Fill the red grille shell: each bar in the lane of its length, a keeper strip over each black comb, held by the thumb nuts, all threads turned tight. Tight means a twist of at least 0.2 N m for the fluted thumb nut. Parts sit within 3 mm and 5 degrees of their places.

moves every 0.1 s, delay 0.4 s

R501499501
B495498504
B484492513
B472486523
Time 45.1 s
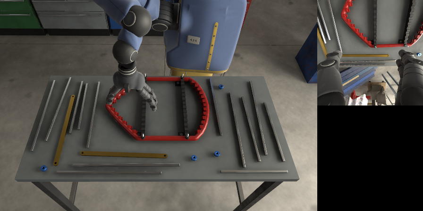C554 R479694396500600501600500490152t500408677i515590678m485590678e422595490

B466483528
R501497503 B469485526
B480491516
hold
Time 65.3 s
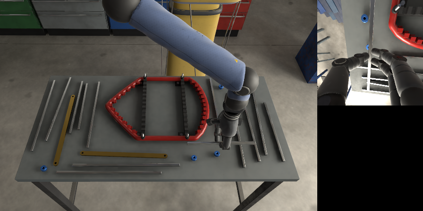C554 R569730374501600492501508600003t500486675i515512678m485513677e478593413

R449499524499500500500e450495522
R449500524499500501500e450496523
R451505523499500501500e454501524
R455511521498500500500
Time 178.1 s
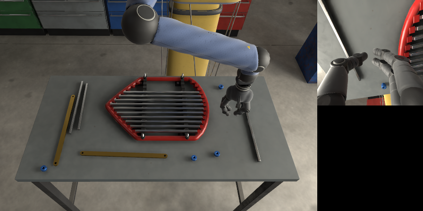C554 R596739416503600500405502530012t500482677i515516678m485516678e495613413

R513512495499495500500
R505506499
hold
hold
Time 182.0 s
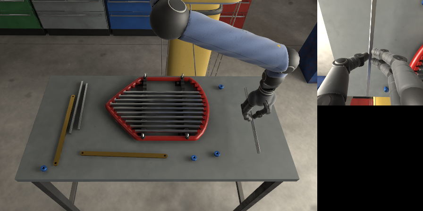C554 R612734409502600499400502508003t500487676i515513677m485513678e513608412

R456499526500520499500e450508509
R456499526500519499500e451509511
R456500526500519499500e452507512
R456500526500519499500e453504513
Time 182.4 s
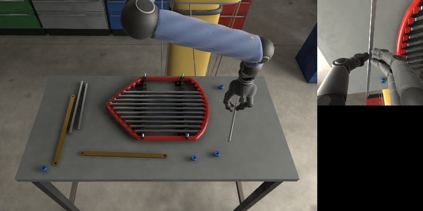C554 R593731419504600498407504536003t500487676i515513677m485513678e492608412

R456499525500519499500
R456499525500519499500
R456499525500519499500
R457499525499519500500
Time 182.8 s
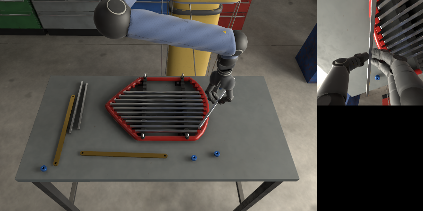C554 R574731430506600496421507560003t500487676i515513677m485513678e471611416

R457499526499520500500
R457499526499520500500e457501522
R456499526499519499500e456499526
R457499525499519499500
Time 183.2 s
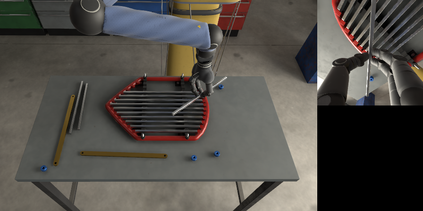C554 R555731440507600494441509580003t500487676i515513677m485513678e451613423

R456500525499519500500
R457502525499519500500
R460507524499518500500
R464513522499516501500e465507531
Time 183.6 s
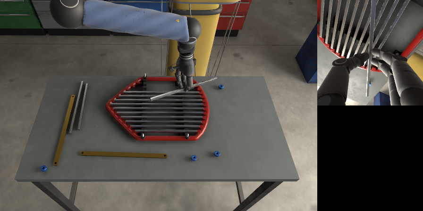C554 R536731450506599490466511593003t500487676i515513677m485513678e434613432

R476519515499511501500e476510524
R489520508499505501500e486513517
R497513503500502501500e492509510
Re494502506
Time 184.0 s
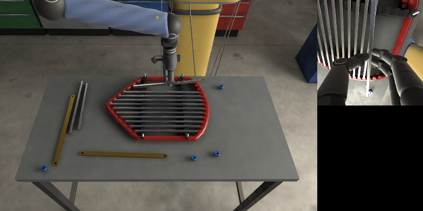C554 R518733460503599487493513599003t500487676i515513677m485513678e416616445

R502499501500500500500
hold
R501499502
R501503501
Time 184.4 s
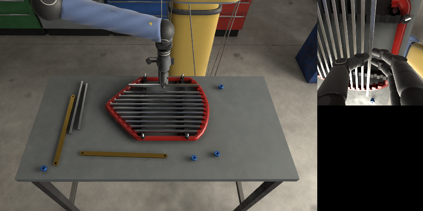C554 R512740462501599486500514599003t500487676i515513677m485513678e411620451

R500508501500499500500
R501509501
R501507501
R501505501t500526487i500478490m500477489
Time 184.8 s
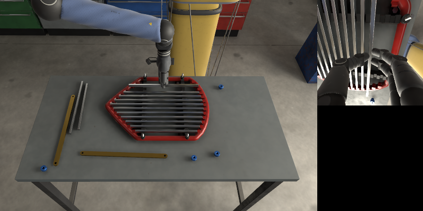C554 R512741463501599486500514599003t500487676i515513677m485513678e411620452

R500502501
R499500501
hold
R500498501
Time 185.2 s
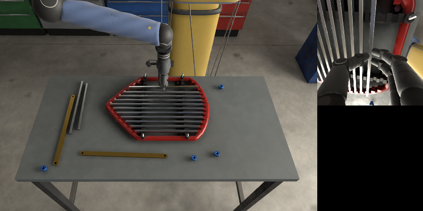C554 R512745463502599486499514599003t500487676i515513677m485513678e410623453

hold
hold
hold
R501499501t500514494i500489495m500488495
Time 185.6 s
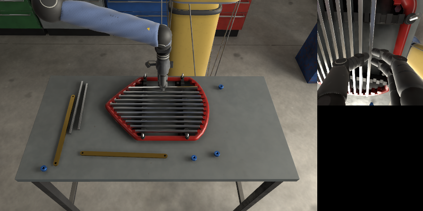C554 R512745463502599486499514599003t500487676i515513677m485512678e409624454

Rt500499500i500499500m500499500
Rt500499500i500501500m500501500
Rt500498500i500502500m500502500
hold
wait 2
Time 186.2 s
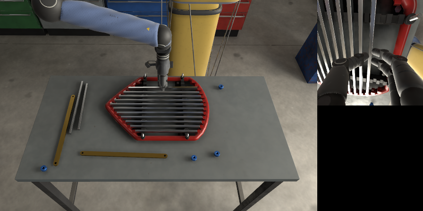C554 R511745463502599486499514599006t500485676i515514678m485514678e409624455

Rt500499500
hold
hold
R501497501
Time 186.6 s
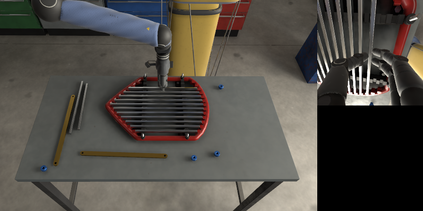C554 R511745463502599486499514599008t500484676i515515678m485515678e409623455

R501496502t500498500
R501493502
R501490502t500499500m500501500
R494488499500497500500i500501500
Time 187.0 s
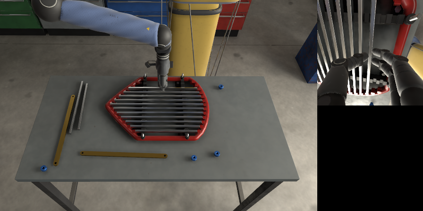C554 R511745463502599486499514599008t500484676i515515678m485515678e409623455

R482487497501492500500m500501500e471481525
R468489494501487500500i500501500m500501500e457476542
R458493491501483500500t500500501e451475554
R454497490502481500500
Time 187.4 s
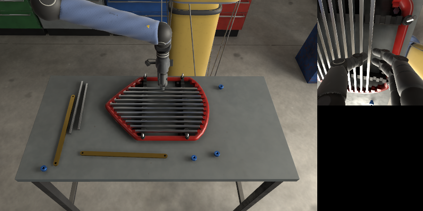C554 R511742463502599486499514599010t500482676i515515678m485515678e409622454

R453498488502481501500
R453498487501481501500
R453498488501480501500
R453498489501480501500e476481545
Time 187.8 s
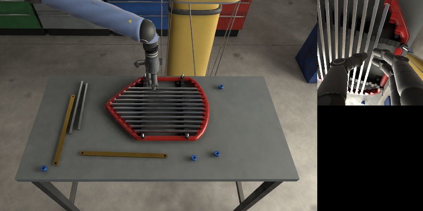C554 R497739460504599489479512597011t500482676i515516678m485516678e395614468

R453498489501480501500
R453498488501481502500
R452499489501481502500
R453499488501480502500
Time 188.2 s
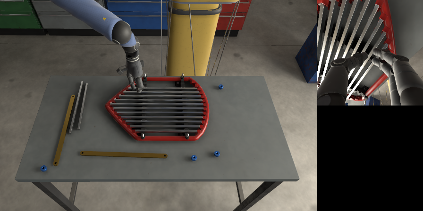C554 R476739454506600492452509587011t500482677i515516678m485516678e380606489

R453498488501480502500
R453498489501481502500
R453498489501481502500e494490517
R454499489500480503500
